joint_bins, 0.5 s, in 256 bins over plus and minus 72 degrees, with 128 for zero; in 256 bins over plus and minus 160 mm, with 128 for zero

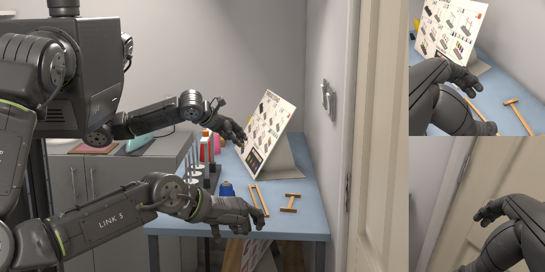R joints -9 41 -25 129 20 -41 38, 410 -112 1034, 21 42 -88, 92 22 32, 68, tips 12 -1 105, 20 80 105, 5 80 105, -8 34 55, -18 33 50. L joints -29 27 21 133 -1 -70 98, 388 427 1067, 63 -11 -77, -18 -98 -1, 42, tips 13 -12 104, 20 -67 105, 5 -66 105, -8 -34 56, -18 -33 50. Torso joints 914. Base. Camera 465 -953 1449, -13 96 -25, 99 13 -3

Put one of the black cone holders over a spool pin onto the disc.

128 128 128 128 128 128 128 216 128 128 128 128 128 128 128 128 128 128 128 128 128 128 128 113 115 130 110 114 162 139 131 128 128 128 128 128 128 128 128 128 128 128 128 128 128 128 129 128 128 128
